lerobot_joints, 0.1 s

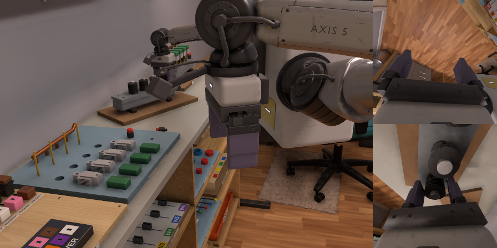R joints 73 103 -84 77 -84 80 -82, 263 -776 1018, 0 -1 -100, 83 -56 0, 52. L joints 31 114 -9 127 121 -95 30, 283 440 1239, 0 0 -100, 0 -100 0, 94. Torso joints 526. Base. Camera 417 943 1476, -13 -92 -37, -99 16 -5
{"right_j1.pos": 73.3, "right_j2.pos": 103.1, "right_j3.pos": -84.5, "right_j4.pos": 77.4, "right_j5.pos": -84.4, "right_j6.pos": 80.4, "right_j7.pos": -81.6, "right_grip.pos": 55, "left_j1.pos": 31.0, "left_j2.pos": 113.7, "left_j3.pos": -9.3, "left_j4.pos": 127.2, "left_j5.pos": 120.5, "left_j6.pos": -95.5, "left_j7.pos": 30.3, "left_grip.pos": 100, "t1.pos": 525.5, "forward.pos": 0.0, "left.pos": 0.0, "turn_left.pos": 0.0}

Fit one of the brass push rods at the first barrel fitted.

{"right_j1.pos": 73.3, "right_j2.pos": 103.2, "right_j3.pos": -83.9, "right_j4.pos": 77.7, "right_j5.pos": -84.6, "right_j6.pos": 81.0, "right_j7.pos": -81.4, "right_grip.pos": 55, "left_j1.pos": 31.0, "left_j2.pos": 113.7, "left_j3.pos": -9.3, "left_j4.pos": 127.2, "left_j5.pos": 120.5, "left_j6.pos": -95.5, "left_j7.pos": 30.3, "left_grip.pos": 100, "t1.pos": 525.6, "forward.pos": -0.1, "left.pos": -0.1, "turn_left.pos": 0.0}
